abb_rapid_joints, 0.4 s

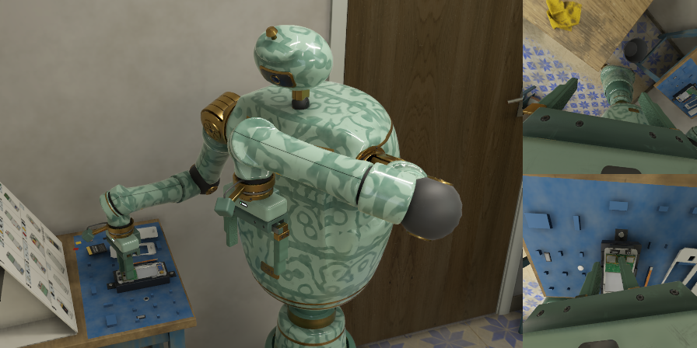R joints -14 33 14 119 83 -128 61, 285 -409 55, 0 0 -100, -16 -99 0, 31. L joints 125 47 -91 118 -104 121 -148, 367 184 436, 0 0 -100, 0 -100 0, 110. Torso joints 357. Base. Camera 1017 880 1074, -62 -64 -45, -72 69 -1
T_ROB_R: MoveAbsJ [-13.5,33.5,14.0,119.4,82.9,-128.4,61.0], vmax, fine, tool0;
T_ROB_R: g_MoveTo 31.0;
T_ROB_L: MoveAbsJ [125.5,46.7,-91.1,118.5,-103.7,121.1,-147.9], vmax, fine, tool0;
T_ROB_L: g_MoveTo 110.0;
Set_torso [356.6];
Set_base [0.0,0.0,0.0];

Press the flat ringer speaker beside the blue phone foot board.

T_ROB_R: MoveAbsJ [-7.5,34.2,2.1,121.5,82.4,-130.7,41.7], vmax, fine, tool0;
T_ROB_L: MoveAbsJ [125.5,46.7,-91.1,118.4,-103.7,121.2,-148.0], vmax, fine, tool0;
